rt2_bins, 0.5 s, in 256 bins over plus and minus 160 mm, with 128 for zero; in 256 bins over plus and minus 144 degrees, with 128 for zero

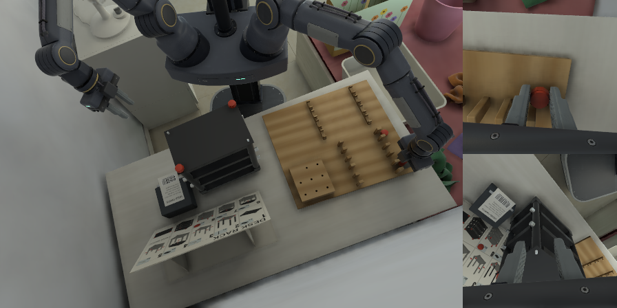R 404 -244 382, 7 28 -96, -97 25 0, 36. L 470 620 34, 0 0 -100, 95 32 0, 24. Base. Camera 815 206 1092, -34 -17 -93, -4 99 -17

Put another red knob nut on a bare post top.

0 128 128 128 128 128 128 172 129 89 196 127 130 126 254 128 128 128
